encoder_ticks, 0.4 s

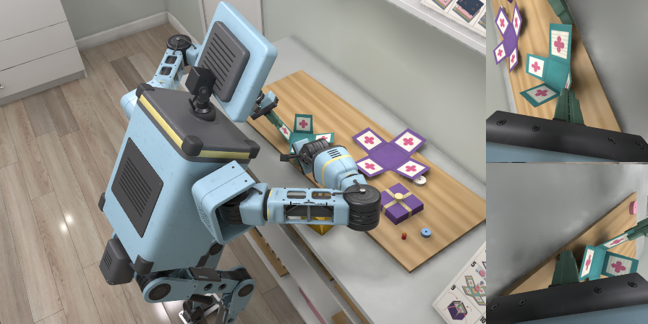R joints 127 46 -105 126 -94 38 -92, 436 -52 34, 11 64 -76, 12 75 65, 0. L joints 130 53 -99 131 71 -51 134, 471 105 81, 37 -49 -79, -61 51 -60, 0. Torso joints 317. Base. Camera -311 -1058 1267, 34 63 -70, 84 -54 -8
3489,2577,851,3477,979,2482,999,0,3529,2651,920,3544,2859,1467,3569,0,317,0,0,2048

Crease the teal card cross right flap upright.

3518,2515,880,3409,1052,2505,979,0,3527,2618,907,3579,2750,1407,3636,0,319,0,0,2048
